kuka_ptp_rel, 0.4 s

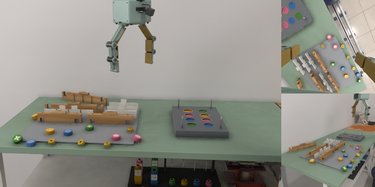R joints -11 27 116 -1 37 11, 673 118 289, 0 -1 -100, 0 100 -1, 176. Torso joints 206. Base. Camera -81 958 530, 62 -73 -29, -76 -65 0

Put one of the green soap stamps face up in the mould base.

PTP_REL {A1 -0.05, A2 0.43, A3 0.29, A4 -0.02, A5 -0.75, A6 0.07}
GRIP(176.0)
SET_torso({t1 -36.2})
